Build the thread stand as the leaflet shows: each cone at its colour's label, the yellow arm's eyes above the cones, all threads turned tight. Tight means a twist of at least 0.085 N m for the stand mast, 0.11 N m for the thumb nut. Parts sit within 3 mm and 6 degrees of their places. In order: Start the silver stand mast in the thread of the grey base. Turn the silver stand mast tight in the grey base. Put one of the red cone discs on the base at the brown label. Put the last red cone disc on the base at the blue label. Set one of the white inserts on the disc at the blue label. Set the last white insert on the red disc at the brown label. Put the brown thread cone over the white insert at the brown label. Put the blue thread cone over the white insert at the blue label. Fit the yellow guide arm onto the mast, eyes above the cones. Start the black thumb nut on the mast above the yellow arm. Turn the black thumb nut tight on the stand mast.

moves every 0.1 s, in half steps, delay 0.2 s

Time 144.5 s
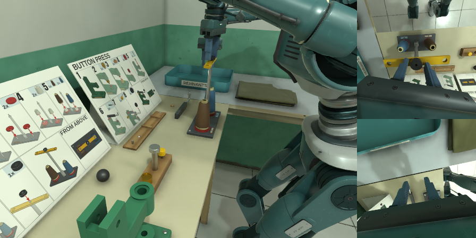C527 R537570530500600500596500471038e612507538 L529545458499600500461500408040e513488385

L500500500500396498500
L500500500498396500500
L500500500498396500500
L500500500500400500500
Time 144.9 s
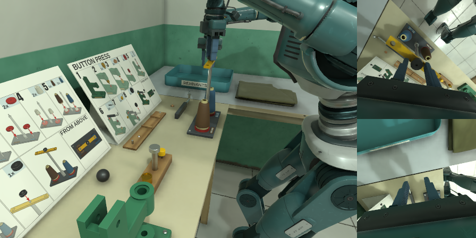C527 R537570530500600500596500471038e612507538 L529545458499600500538500407040e515484385

L500502500500422500500
L500504500500450500500
L500502500500474500500
hold
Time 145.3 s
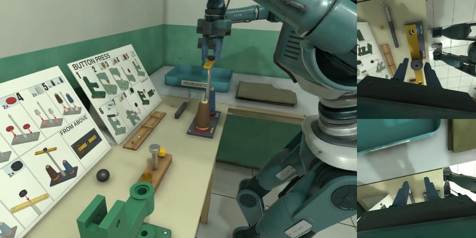C527 R537570530500600500596501471038e612507538 L529546458499600500582500443040e517481385

hold
L500500500500502500460
hold
hold
